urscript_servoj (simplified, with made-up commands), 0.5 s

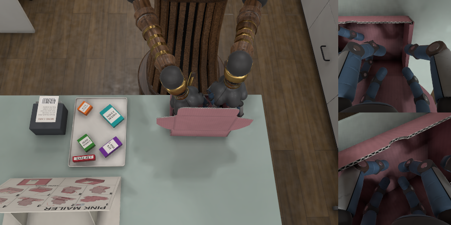R joints -74 -3 56 98 22 -80 -8, 550 -8 873, 14 40 -91, 88 37 30, 36, tips 0 -31 181, 25 0 179, 0 25 179, -30 1 182. L joints -35 2 16 107 -2 -104 -28, 547 85 949, 10 -1 -99, -68 73 -7, 61, tips 0 42 181, 38 0 179, 0 -39 179, -39 0 179. Torso joints 599. Base. Camera 1035 -171 2040, -40 4 -92, 2 100 4
right: servoj([-1.2875, -0.0505, 0.9707, 1.7029, 0.3852, -1.4029, -0.1350])
right: rq_move(208)
right: set_thumb([0.000, -0.031, 0.181])
right: set_index([0.025, 0.000, 0.179])
right: set_middle([0.000, 0.025, 0.179])
right: set_ring([-0.030, 0.001, 0.182])
left: servoj([-0.6178, 0.0408, 0.2851, 1.8757, -0.0421, -1.8139, -0.4938])
left: rq_move(176)
left: set_thumb([0.000, 0.042, 0.181])
left: set_index([0.038, 0.000, 0.179])
left: set_middle([0.000, -0.039, 0.179])
left: set_ring([-0.039, 0.000, 0.179])
set_torso([0.599])
set_base([0.000, 0.000, 0.0000])

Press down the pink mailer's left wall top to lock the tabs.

right: servoj([-1.2869, -0.0562, 0.9672, 1.7026, 0.3914, -1.3981, -0.1346])
right: rq_move(205)
right: set_thumb([0.000, -0.033, 0.183])
right: set_index([0.024, 0.000, 0.179])
right: set_middle([0.000, 0.024, 0.179])
right: set_ring([-0.030, 0.000, 0.180])
left: servoj([-0.6177, 0.0384, 0.2854, 1.8776, -0.0396, -1.8112, -0.4937])
left: rq_move(179)
left: set_thumb([0.000, 0.039, 0.179])
left: set_index([0.039, 0.000, 0.179])
left: set_middle([0.000, -0.039, 0.178])
left: set_ring([-0.038, 0.001, 0.178])
set_base([0.000, 0.000, 0.0001])
